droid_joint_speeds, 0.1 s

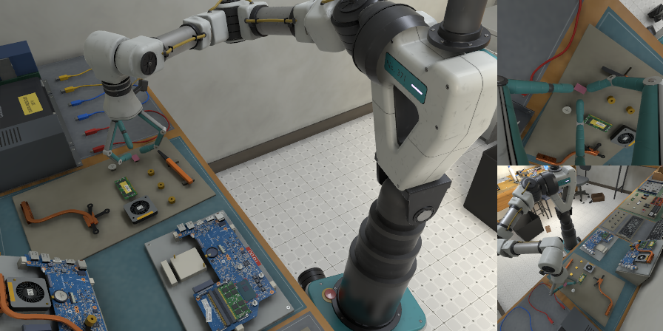R joints 63 60 -57 114 76 -99 -61, 552 -333 7, 0 0 -100, -32 95 0, 27, tips 0 -20 167, 17 10 167, -17 10 167. Torso joints 268. Base. Camera 492 487 694, -20 -71 -68, -96 28 0

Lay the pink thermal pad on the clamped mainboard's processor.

[-0.04, -0.04, -0.03, -0.08, -0.02, 0.04, -0.11, 0.88, 0.000, 0.063, -0.028, -0.059, -0.040, -0.027, 0.059, -0.040, -0.027, 0.000, 0.000, 0.000, 0.00]
